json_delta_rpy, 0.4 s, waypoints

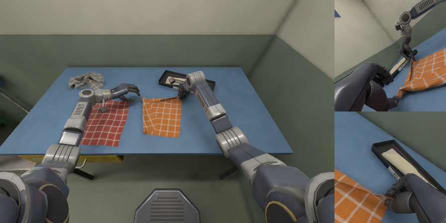R 672 -81 885, -9 14 -99, 100 2 -9, 0, tips 15 42 125, 23 53 126, 4 49 126, -12 47 122, -27 49 109. L 637 191 922, 31 -56 -77, -37 68 -64, 35, tips 15 -22 124, 21 -72 125, 4 -72 125, -12 -72 122, -27 -74 109. Base. Head 0 52. Camera 110 1 1461, 61 0 -79, 0 -100 0

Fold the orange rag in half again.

{"right": {"position": {"x": -0.6, "y": -0.1, "z": 0.3}, "thumb": {"thumb_x": 1.5, "thumb_y": 18.8, "thumb_z": -8.3}, "index": {"index_x": -2.6, "index_y": -12.8, "index_z": -5.2}, "middle": {"middle_x": 0.6, "middle_y": -6.2, "middle_z": -3.1}, "ring": {"ring_x": 0.0, "ring_y": -0.3, "ring_z": -0.2}, "little": {"little_x": 0.0, "little_y": 0.6, "little_z": -0.1}}, "left": {"position": {"x": -44.5, "y": 1.5, "z": 29.0}, "rotation": {"roll": 9.4, "pitch": 5.0, "yaw": -4.1}, "grip": 0.47, "thumb": {"thumb_x": 0.0, "thumb_y": 5.0, "thumb_z": 0.0}, "index": {"index_x": 0.0, "index_y": -5.1, "index_z": 0.0}, "middle": {"middle_x": 0.0, "middle_y": -5.0, "middle_z": 0.0}, "ring": {"ring_x": 0.0, "ring_y": -5.0, "ring_z": 0.0}, "little": {"little_x": 0.0, "little_y": -5.0, "little_z": 0.0}}, "base": {"forward": 0.7, "left": 0.4, "turn_left": 0.0}}
